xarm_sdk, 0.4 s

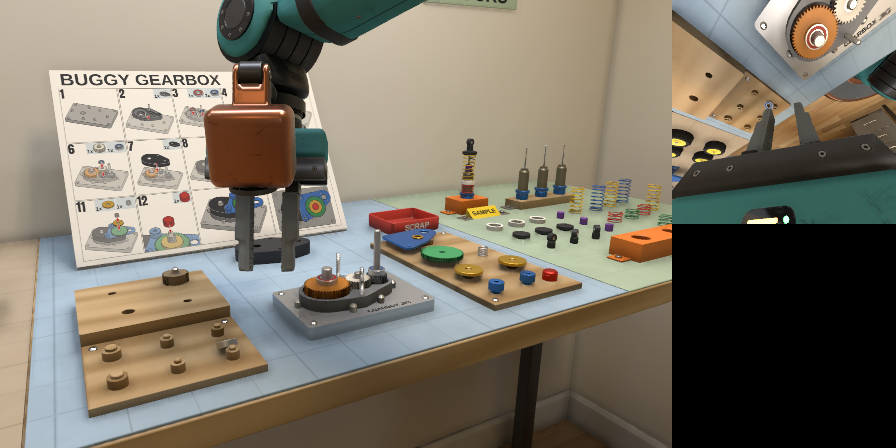R 493 101 884, -20 25 -95, -78 -63 0, 29. Camera 132 411 1044, 64 -73 -26, -75 -66 0
arm.set_servo_cartesian([493.1, 100.7, 884.2, 179.9, 18.5, -51.0])
arm.set_gripper_position(222)

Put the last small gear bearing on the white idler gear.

arm.set_servo_cartesian([497.3, 141.5, 865.9, 180.0, 24.3, -31.7])
